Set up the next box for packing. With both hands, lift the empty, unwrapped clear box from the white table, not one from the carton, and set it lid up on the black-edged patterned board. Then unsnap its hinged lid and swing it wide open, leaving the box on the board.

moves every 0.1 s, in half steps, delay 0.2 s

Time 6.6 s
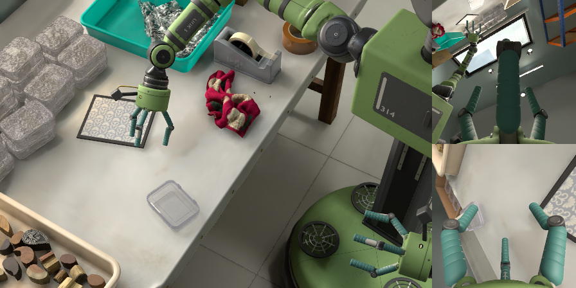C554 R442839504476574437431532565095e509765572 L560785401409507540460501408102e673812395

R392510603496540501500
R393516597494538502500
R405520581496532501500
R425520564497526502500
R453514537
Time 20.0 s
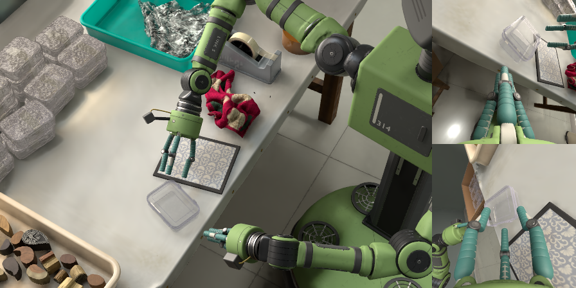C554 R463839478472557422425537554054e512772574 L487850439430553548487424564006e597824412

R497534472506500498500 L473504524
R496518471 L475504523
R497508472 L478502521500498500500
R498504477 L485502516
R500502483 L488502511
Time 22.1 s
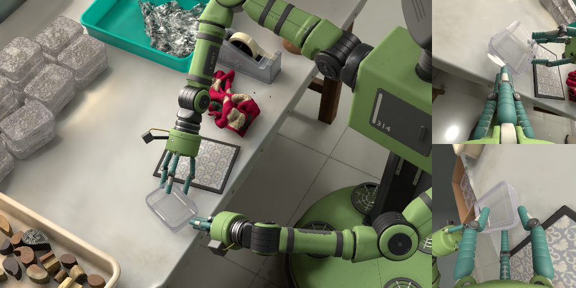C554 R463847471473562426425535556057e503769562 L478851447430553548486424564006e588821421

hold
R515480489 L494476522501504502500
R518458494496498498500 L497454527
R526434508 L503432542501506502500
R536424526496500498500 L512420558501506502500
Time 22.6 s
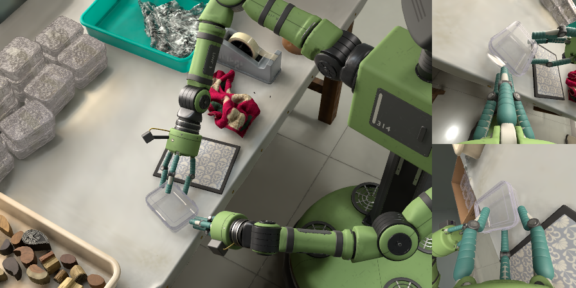C554 R463846471473562426425535557057e503768562 L478850448430553548486424564006e588821421

R544428547498500497500 L522426578501508502500
R550440562498502497500 L529436595501508502500
R557460575 L535454606501508502500e503506500
R560476580495500496500 L538472611501508502500
R561494581495500496500 L541490611501508502500
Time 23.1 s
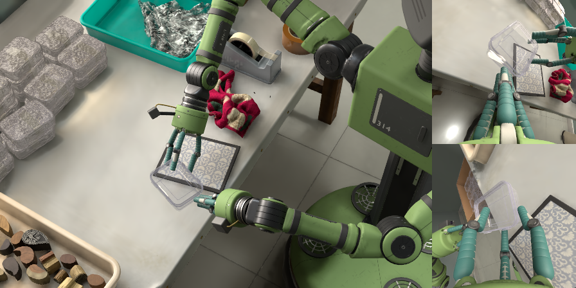C554 R467833481470562428427534559057e513758570 L482837457431553549488424564006e589819418

R561510581495500496500 L541506611503508500500
R561530577496500495500 L541524608503508500500
R558544569496500495500 L537540602503508500500
R549558554 L529552585501508502500
R541562537495498496500 L520558569501508502500
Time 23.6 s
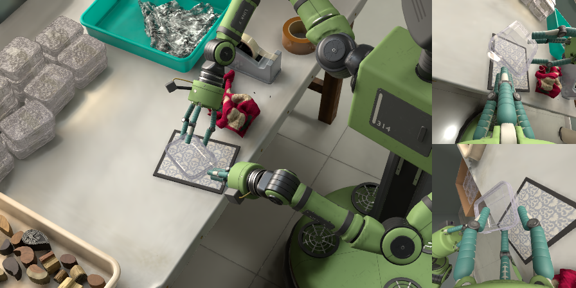C554 R476833500467562428429534562057e532761586 L490837475433553552490424565006e591823419

R532558517 L511554549
R524550502 L506546535
R519538492498496497500 L500536524
R515528487 L500526520
hold
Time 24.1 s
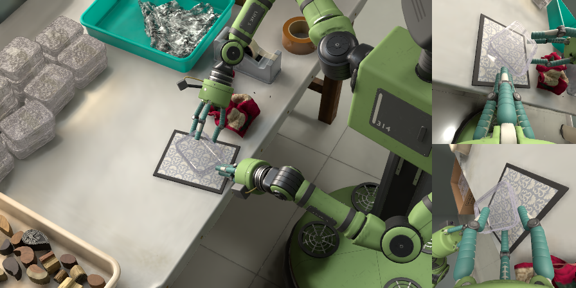C554 R481843508466561429431535563057e541771592 L494847484434553554492424565006e594830424

hold
hold
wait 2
R516504478494494492500 L494500522503504500500
R520504473492494486500 L494500526
R521504468491494484500 L492506530
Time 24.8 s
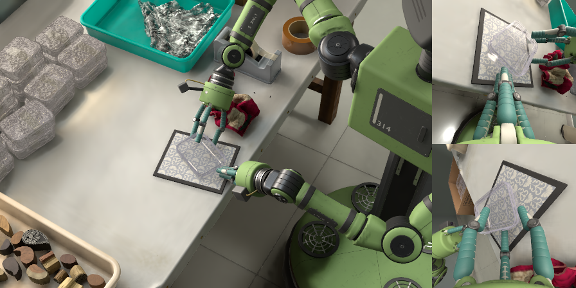C554 R481846509465561429431534564057e541772592 L495850484434553554492424565006e595831424

R524504465490494483507 L492510533502504499500
R525506462491492484500 L492518533500504497500
L491524531499506496500
hold
R523508464492488489500
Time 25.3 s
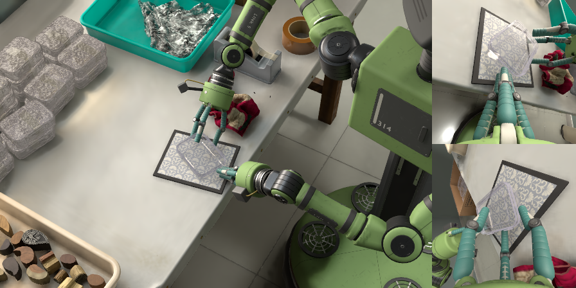C554 R481845508465561429434538565060e540772591 L495850484434552554492424564005e595831425

hold
L492520530
hold
hold
hold
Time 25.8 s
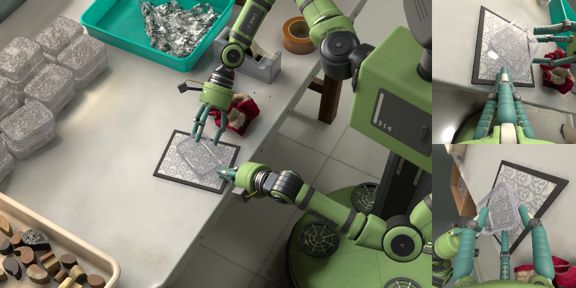C554 R481845508466562429435539565060e540771591 L495851484434552554493424565005e595831425

L492518530
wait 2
R523506461486490478500 L492522533498504494500
R522502459478490466500 L492528533
R521498460473490456500 L492528533500506493500
R519496462468488452500 L493528535500506493500
R517494463465490449500
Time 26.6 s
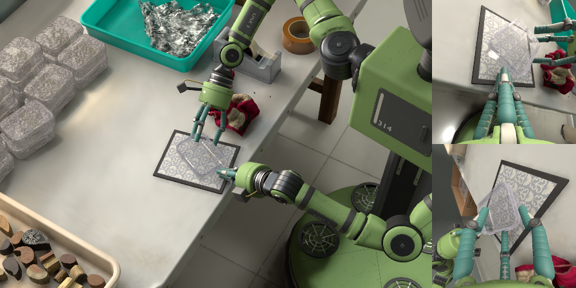C554 R481845508468562428437542565060e540773591 L495851484434553553492424565004e595831425

R516492461462492448500
R515490462464496450500
R515490462462498451490e484550495
R516492461470498462500e486540495
R519494459477492475494
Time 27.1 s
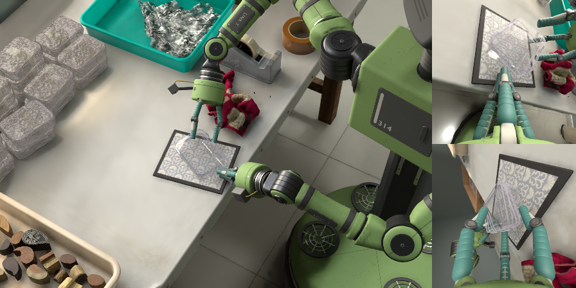C554 R480843509482556419449565557062e540781592 L495851484434553554492424565004e595831425

hold
hold
hold
hold
hold
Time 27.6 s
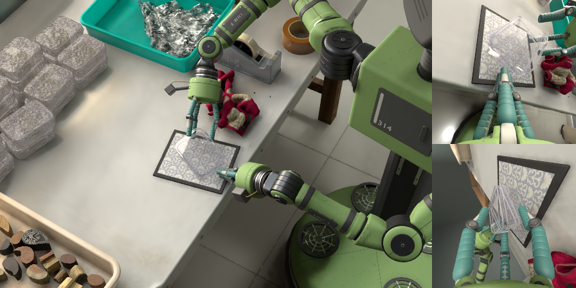C554 R478842509485551416459575553060e540784592 L495851484434553554492424565004e595831425

R527500458
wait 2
R526502464489484498500 L494520529
R523502471492480506510 L496512525499504496500
R522504476497482512503 L495510521
R519504479501488514500 L496508518500502497500
R510508490505498516500 L497506512
R507504490506500518500 L499500508500502500500
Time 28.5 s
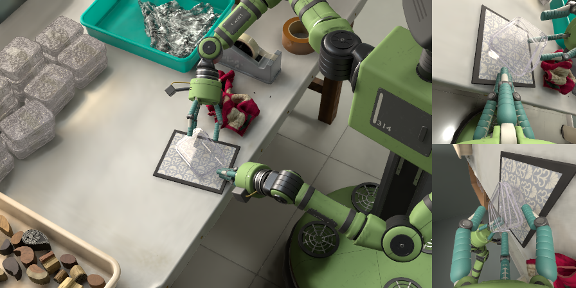C554 R480843508486552416452571552070e540785592 L495851484434553554492424565004e595832425

R500500497508502519500 L510488500e502496486
R494494505511500522505 L524474492500500500500e511496475
R486484505514500527500 L540458498508494494500
R484476502518498532500 L551450505513488488500
R488480497516498525500 L543462511513490488500e512498476
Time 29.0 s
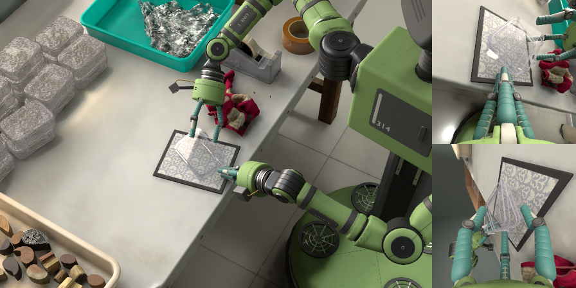C554 R479843509477555420444560557069e543782593 L496849484434553554492424565006e595831424

Le500478466
Le489458454
R497500500 L503500500e485448452
R498492497501500504500 L505500506506496495528e488458467
R496476495505500511500 L512502516513490491500e496484488
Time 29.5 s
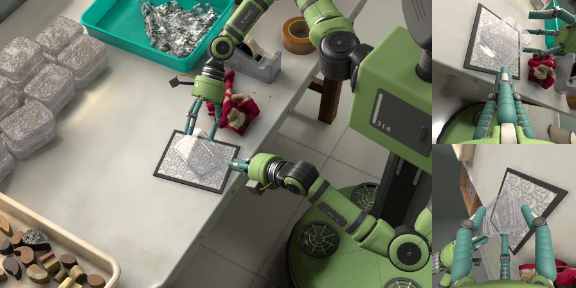C554 R477840509470558424436547561069e542777593 L502843485434553554484421559006e597830418

R491464491508500514500 L510504535520484483500e492500513
R486456488508500511500 L497504554525480480500e483512537
R482458486 L481502566526480478500e472512557
R479460485 L465504567528478477500e467512571
R482470486 L464504553523482481500
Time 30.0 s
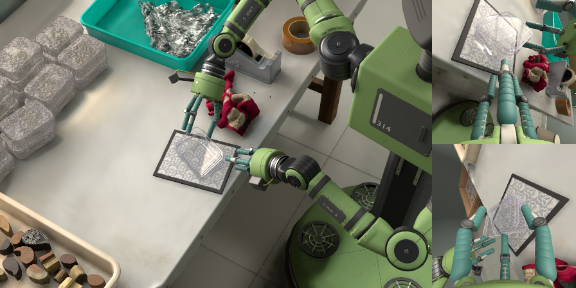C554 R476835508467559426434541563069e542772592 L503844490434553554473417549034e595826416

L475502533
hold
hold
R500498500
hold
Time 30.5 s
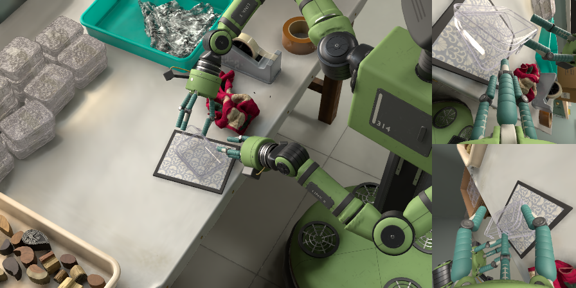C554 R473830505467559427433540563069e540768591 L498844499435553554461415536034e590827426

hold
hold
hold
R499498498500498500500 L490504497500496500500
R496496498 L481508494502494499500
R495494496 L480516492
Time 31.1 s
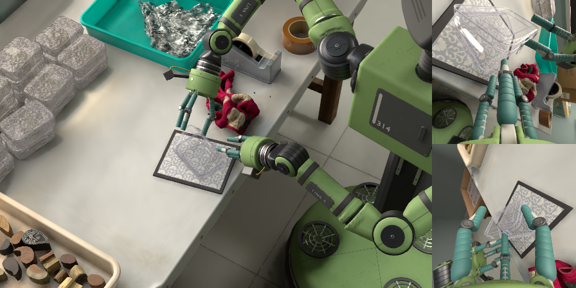C554 R473830505466559427433540563069e540768591 L498844499435553554461415536034e590827427

R494494495500498500500 L486520495500496500485
R493492493 L495522496500498500500
R487490489498498501500 L499520498
R478484484 L500514497
R468478476500498500500
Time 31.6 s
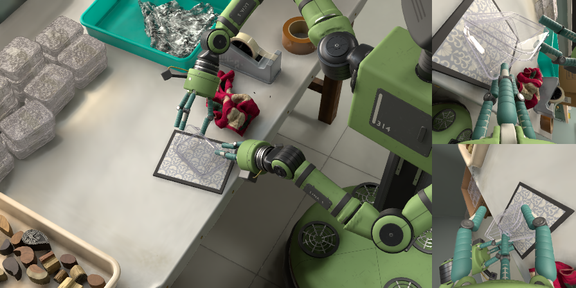C554 R472829505467559426433540562069e539768590 L495847498433553552460415534019e590828428

R455478466500498500500
R444484457500498500500
R433500452
R429516450
R433530452
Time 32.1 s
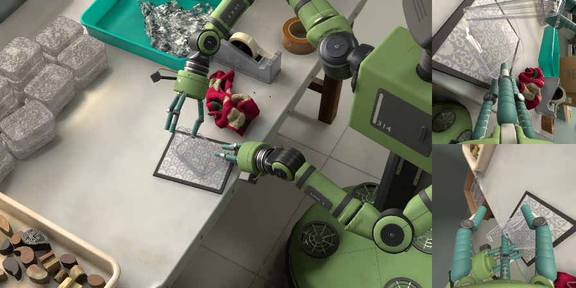C554 R466825499469559425432541561070e532768588 L495848497433553552460415534020e590828428

R444542457
R455552466
R467560475
R478558484
R489552491
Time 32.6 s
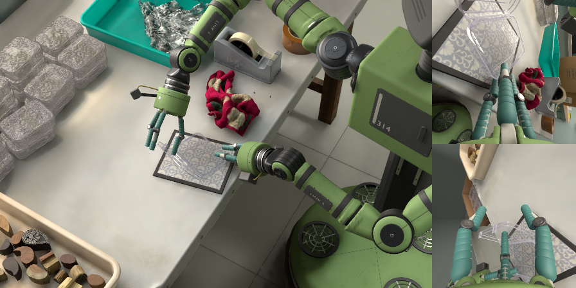C554 R454832490469559425431541560069e519773580 L495848497433553552460415534020e590828428

R495540496
R498530501
hold
hold
hold
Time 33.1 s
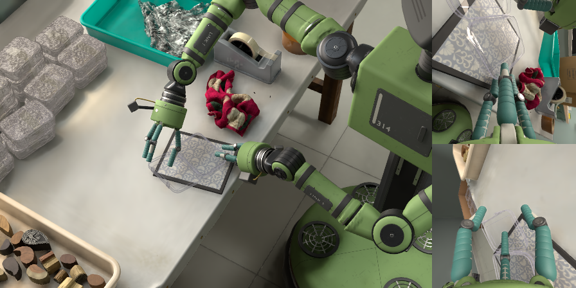C554 R452840489469558425431541560069e514777577 L495848497433553552460415534020e590828428

hold
R500504500
L500502500500500500509
R503492498505494504500 L500496500
R508474497509490509500 L500486497
R520456490515482514500 L505470494499498498500
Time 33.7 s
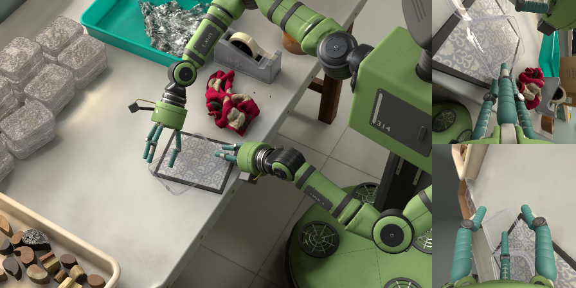C554 R452841489468558425431540561069e514778577 L495848497433553552460415534021e590828428

R534446483520478518500e513470508 L512454486499496498500
R550446474524474520500e511470505 L526432471499494498500
R560456467525472521530 L539416452499492498500
R568468461525472521500 L552410432500490497500
R571478458524472522500 L562414418500490497540e532482425
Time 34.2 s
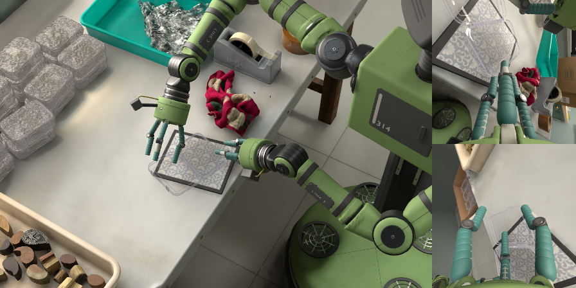C554 R456834487471563428422529556069e515774577 L497843496433554551458416534029e590827426

R573488457524472522500 L568426406500490497540e543484417
R576496458524472522500 L572436398499490498540e552484415
R576504458525472521500 L573446393499490498540e561486417
R577510459525472521500 L573452390500490497530e567484419
R576516462525472521500 L573456386500490497500
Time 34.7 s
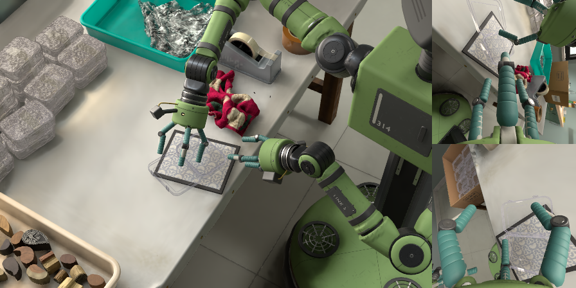C554 R470829479475571434410508543099e515770576 L508827480430555546455416531070e597824412

R576524465524472522500 L572460384500490497500
R572532470524472522500 L570464382499490496500
R571540476522472521500 L568466382499490496500
R565550485521474519500 L566466380499490496500
R559554492520478518500 L565466381499490498500
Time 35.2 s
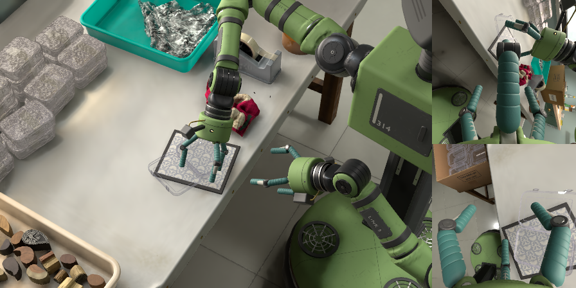C554 R485833472475578442404488525099e510774572 L523818458428556541452417528100e611821397

R543552501514484512500 L557470392499490498500
R531542505 L547476412499492498500
L529484442
R508514504 L515492469
hold
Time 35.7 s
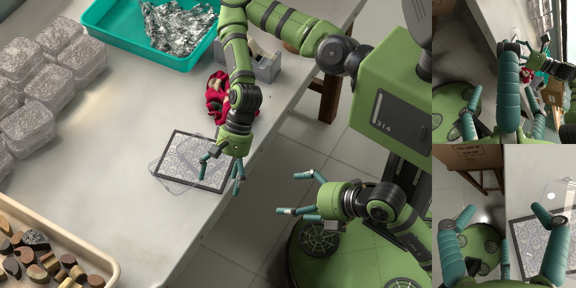C554 R495842470474581448403476509099e506780568 L535812436426557536449418525100e628817387

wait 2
R500500500
hold
R500506500
R497512500
R491518504
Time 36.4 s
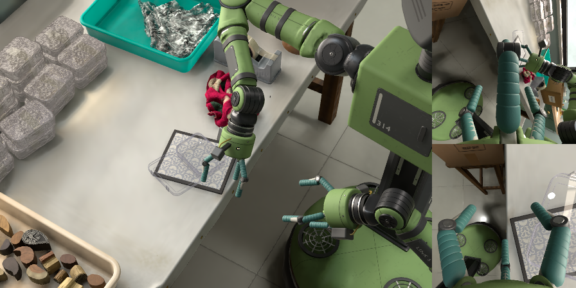C554 R496844471475582448403476509099e506780568 L537811432426557535448418524100e631816386

R484520509
R475514516500502500500
R464508526
R452502532500504500500
R442500542498506501500
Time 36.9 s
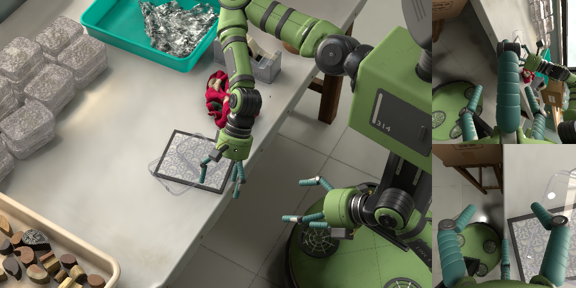C554 R494847471475582448403476509099e506780568 L537811433426557535448418524100e631816386

R431500548
R428500550498506501500
R428498550498506501500
R426500551500506503500 L500500500
R428498550500506503500
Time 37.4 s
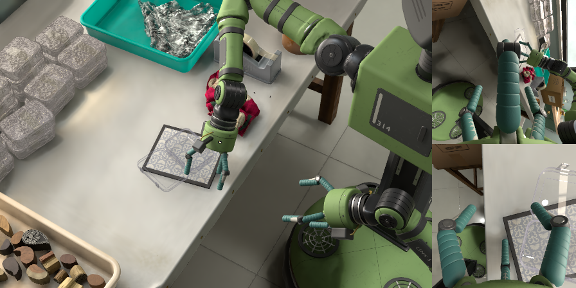C554 R484847479473581448404476512099e510773572 L537811433426557535448418524100e631816386

R428500550500506503500
R436500544e510488507
R444500538500504503500
R462498525
hold
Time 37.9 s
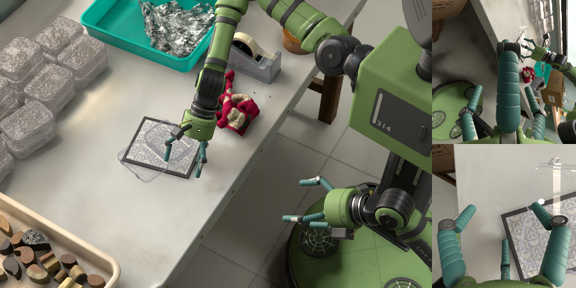C554 R470847488471581449404476516099e513768574 L537811433426557535448418524100e631816386

hold
hold
hold
R500502500
R497502500
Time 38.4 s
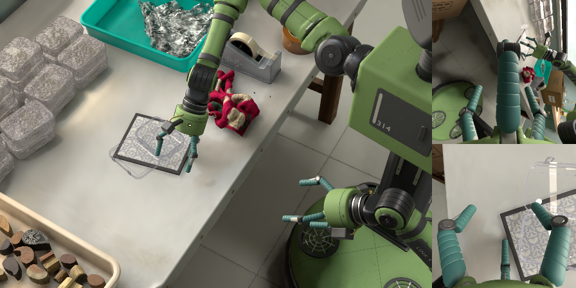C554 R466847491469580449405475518099e513768574 L537811433426557535448418524100e631816386

R488502497
R475502496500502500500
R455502506498502501500
R435502520498504501500
R428502537498504501500
R425502547497506502500
R427500553498506504500
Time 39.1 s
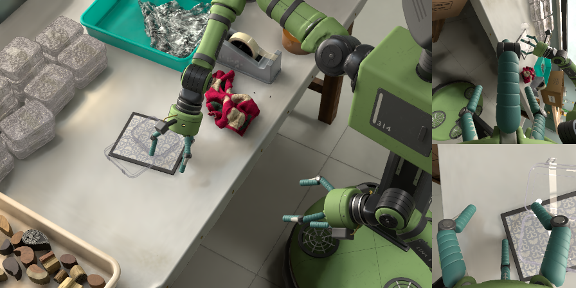C554 R461847492469580449405475519099e512769573 L537811432426557535448418524100e631816386

R428500554498506504500
R432500552500506503500
R434500548498506501500
R442502542498506501500
R448502538
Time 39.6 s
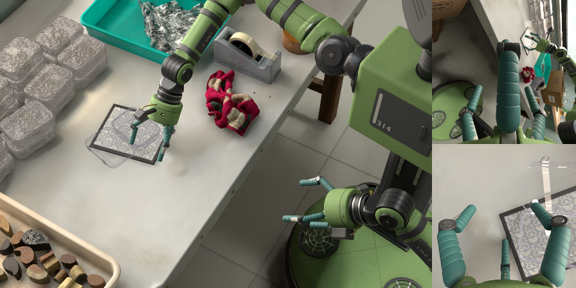C554 R447847501466579449406474523099e512771574 L537811433426557535448418524100e631816386

R459502529
R466500525500502503500
R478500514
hold
hold
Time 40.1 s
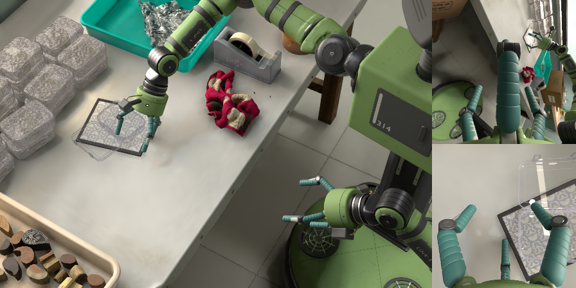C554 R437847508465579450407475526099e511774573 L537811433426557535448418524100e631816386

hold
hold
R509482496
R523460491
R543428481500500500500
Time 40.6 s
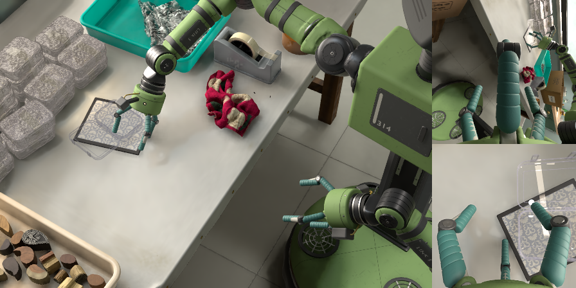C554 R436846509464579450407474527099e510774573 L537811432426557535448418524100e631816386

R558402475
R568388468e545444524
R570386467
R564400469
R553418474
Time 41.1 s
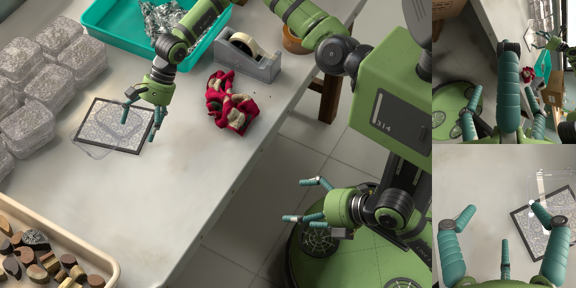C554 R445831505463579450407474527099e516766576 L537811433426557535448418524100e631816386

R536448481
R520472490
hold
hold
hold
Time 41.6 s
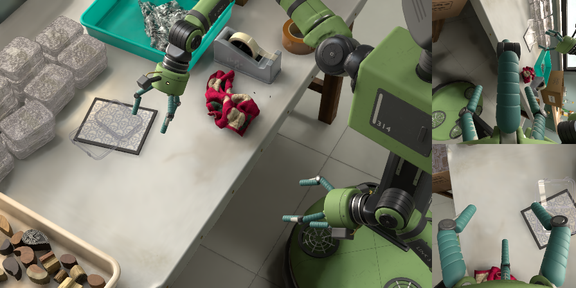C554 R453818501463579450407474527099e522759579 L537811433426557535448418524100e631816386

hold
hold
hold
hold
hold
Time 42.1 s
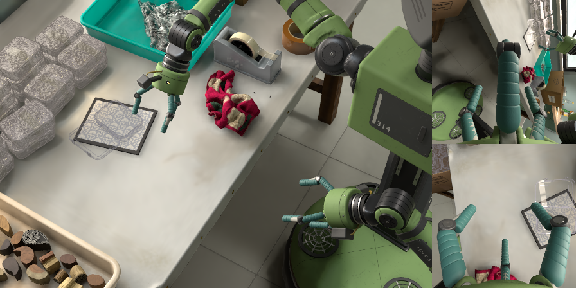C554 R454818501464579450407474526099e522759579 L537811433426557535448418524100e631816385

hold
hold
hold
hold
hold
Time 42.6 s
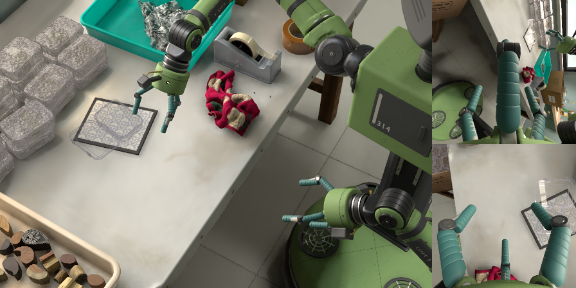C554 R453818501464579450407474527099e522759579 L537811433426557535448418524100e631816386

done
